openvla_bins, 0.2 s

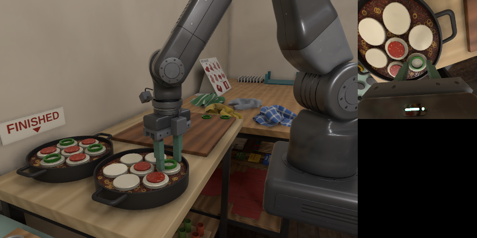R -24 100 587, 2 96 29, 68 -22 70, 47. Base. Camera 320, -1 -96 -29

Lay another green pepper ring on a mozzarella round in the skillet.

130 117 134 128 128 128 128 128 128 128
